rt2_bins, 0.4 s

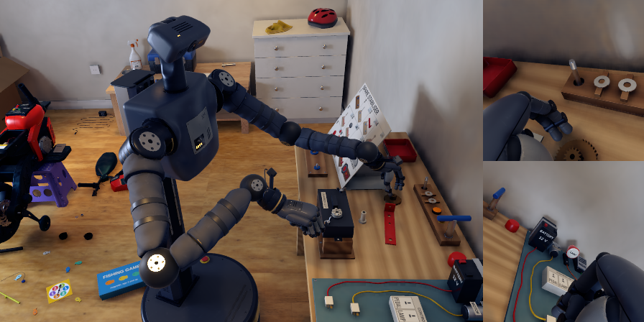R 544 -143 191, 34 6 -94, 93 14 34, 0, tips 21 44 80, 17 47 124, 6 44 74, -10 40 67, -22 39 60. L 714 328 49, 27 -12 -96, -40 -92 0, 38, tips 15 -20 124, 24 -74 125, 6 -73 125, -10 -40 66, -21 -39 59. Base. Camera 744 -943 990, -38 74 -56, 90 42 -6

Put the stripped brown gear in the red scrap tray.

0 128 128 128 128 128 128 255 128 128 128 128 128 128 128 128 128 128 128 128 128 128 128 128 128 111 128 128 128 154 128 128 128 128 128 128 128 128 128 128 128 128 128 128 128 128 128 128
